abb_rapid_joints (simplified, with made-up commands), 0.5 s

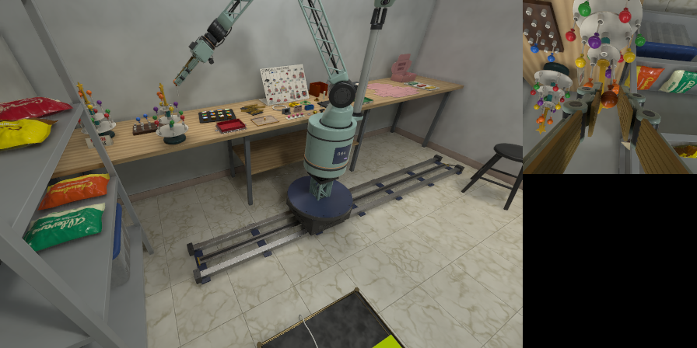R joints 127 25 107 77 29 -99, -377 -812 1112, 3 -75 -66, 100 -1 5, 25. Torso joints 9. Base. Camera 1023 -957 1419, -74 34 -59, 43 91 -2
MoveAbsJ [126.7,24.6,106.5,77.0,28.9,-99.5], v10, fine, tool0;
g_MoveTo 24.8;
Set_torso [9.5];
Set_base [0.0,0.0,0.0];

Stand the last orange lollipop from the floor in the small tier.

MoveAbsJ [125.3,29.3,103.8,84.8,26.4,-106.9], v150, fine, tool0;
g_MoveTo 23.4;
